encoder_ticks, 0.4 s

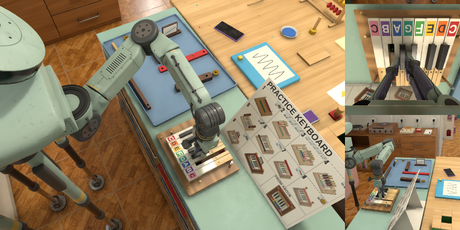R joints -28 107 85 118 -108 -86 -91, 575 -233 66, 0 0 -100, 0 100 0, 14. Torso joints 535. Base. Camera 293 -545 1012, 23 45 -86, 89 -46 0
1733,3266,3010,3391,821,1064,1018,14,535,0,0,2048

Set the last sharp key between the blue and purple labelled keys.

1698,3277,2971,3401,795,1041,1027,24,535,0,0,2048
